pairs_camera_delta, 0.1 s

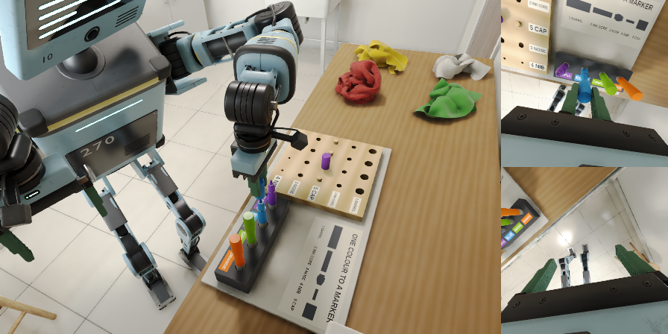R -299 101 524, 9 71 70, -75 51 -42, 110. L 18 40 690, 9 71 70, -42 67 -62, 23. Base. Camera 702, -9 -71 -70

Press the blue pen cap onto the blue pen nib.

R: position x=+0 y=+0 z=+0 | L: position x=+2 y=+11 z=+11 grip=-23
